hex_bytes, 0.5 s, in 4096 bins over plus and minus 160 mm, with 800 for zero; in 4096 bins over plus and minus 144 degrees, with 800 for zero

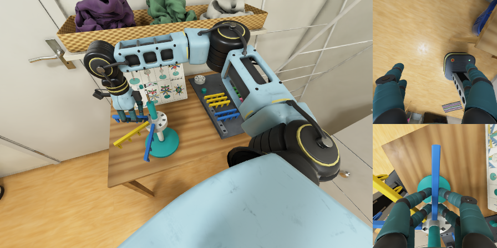R -194 373 303, 3 100 1, 1 -1 100, 6, tips 19 -10 130, 19 12 130, -19 11 131, -19 -11 131. L -483 337 -68, 0 100 0, 79 0 62, 112, tips 19 66 131, 19 -66 131, -19 -66 131, -19 66 131. Base. Head -38 54. Camera 573, 0 81 59, 100 0 0

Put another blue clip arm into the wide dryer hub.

7FF7FF81E800800800FFF8007618538009068A780090689D8006F38AD800800800800800800000800800800800800800800800800800800800800800800800800
